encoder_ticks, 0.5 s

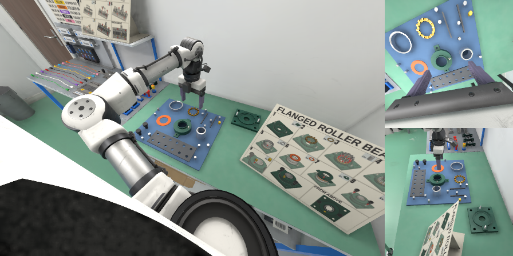R joints -81 103 80 99 -105 -98 -10, 676 247 1050, 0 0 -100, -17 -99 0, 90. Torso joints 649. Base. Head 26 50. Camera 239 34 1436, 58 28 -77, 44 -90 0
1131,3217,2955,3172,859,932,1929,90,649,0,0,2048,2342,2616

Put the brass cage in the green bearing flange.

1244,3141,3052,3000,960,999,2121,90,647,0,0,2048,2340,2616
